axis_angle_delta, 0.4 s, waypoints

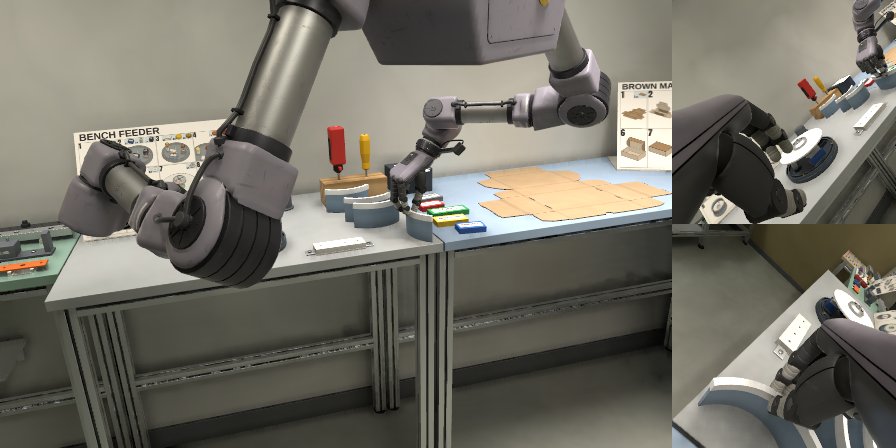R 325 -337 72, 1 0 -100, 45 89 0, 3, tips 15 36 125, 21 54 126, 5 54 126, -11 40 66, -27 38 60. L 431 220 176, 25 -50 -83, -36 74 -56, 40, tips 15 -20 124, 23 -75 125, 5 -74 125, -11 -40 66, -27 -37 59. Base. Camera -403 731 503, 63 -70 -34, -75 -66 -6

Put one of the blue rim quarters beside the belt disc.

right position: -0.1 -0.1 2.0; gripper: 0.0; thumb: 0.2 1.6 -0.6; index: -0.1 -0.7 -0.4; middle: 0.0 -0.7 -0.4; ring: 0.0 0.0 -0.5; little: 0.0 0.0 -0.4
left position: 0.0 0.0 0.0; rotation: 0.94 0.32 0.10 0.1; gripper: 4.0; thumb: 0.0 0.0 0.0; index: 0.0 0.0 0.0; middle: 0.0 0.0 0.0; ring: 0.0 0.0 0.0; little: 0.0 -0.1 0.0
base: 0.0 0.0 0.0
